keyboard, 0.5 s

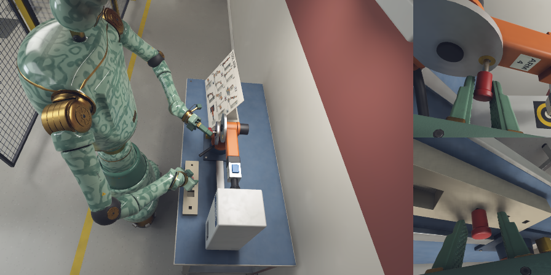R 35 1098 500, 42 81 41, -70 0 71, 40. L 108 971 688, 81 22 -54, -3 -91 -42, 20. Base. Camera 1147, 8 82 56, 100 -9 0

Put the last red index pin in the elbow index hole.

R> d1 x40 L> x20
